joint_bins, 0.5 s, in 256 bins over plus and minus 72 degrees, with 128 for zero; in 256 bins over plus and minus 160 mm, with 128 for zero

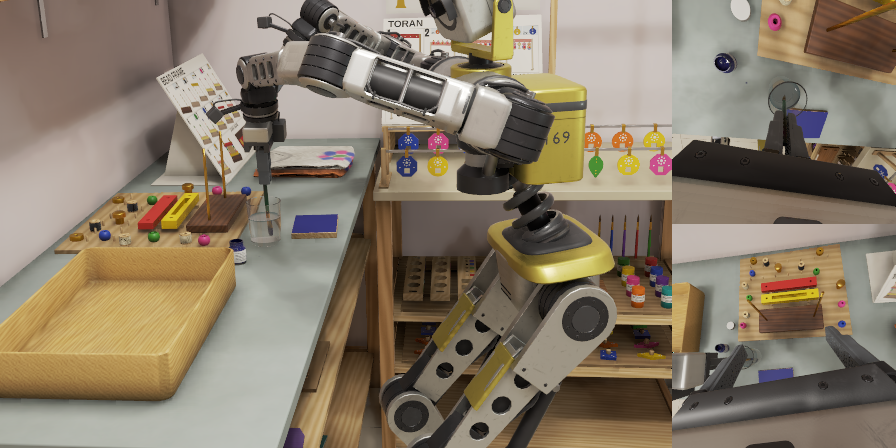R joints 96 85 -63 131 -96 91 50, 395 -335 255, 58 -5 -81, -9 -100 0, 110. L joints 111 -15 -107 64 -57 71 57, 410 -175 139, -2 -17 -99, -26 -95 17, 5. Torso joints 316. Base. Camera 506 1539 591, -13 -94 -31, -99 14 -4

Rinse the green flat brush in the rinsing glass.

128 128 128 128 128 128 128 255 127 129 128 125 128 130 124 0 128 128 128 128
